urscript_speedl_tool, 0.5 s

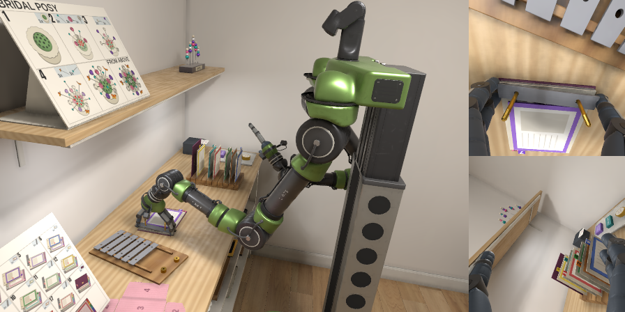R 132 467 1450, -42 -17 89, 43 83 35, 126, tips 0 -81 142, 12 79 144, -12 79 143. L -256 741 1119, 2 99 14, -98 -1 20, 126, tips 0 74 145, 12 -70 146, -12 -71 147. Base. Camera 760, 2 36 93, 100 -6 0

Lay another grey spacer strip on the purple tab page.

speedl(in_tool([0.000, 0.000, 0.000, 0.00, 0.00, 0.00]), a=5) # right
rq_move(0) # right
set_thumb([0.000, 0.000, 0.000]) # right
set_index([0.000, 0.000, 0.000]) # right
set_middle([0.000, 0.000, 0.000]) # right
speedl(in_tool([0.000, 0.000, 0.000, 0.00, 0.00, 0.00]), a=5) # left
rq_move(0) # left
set_thumb([0.000, 0.024, -0.008]) # left
set_index([0.000, -0.025, -0.005]) # left
set_middle([0.000, -0.015, -0.004]) # left
set_base([0.000, 0.000, 0.000])
